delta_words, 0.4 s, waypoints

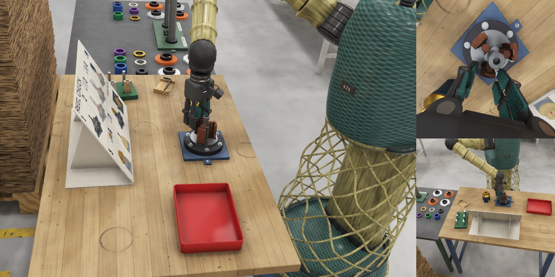R 40 821 1240, 0 100 -1, -77 0 -64, 42. Camera 906, 6 58 81, 100 -10 0

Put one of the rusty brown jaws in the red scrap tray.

R down 3 tipaway 0 close 40
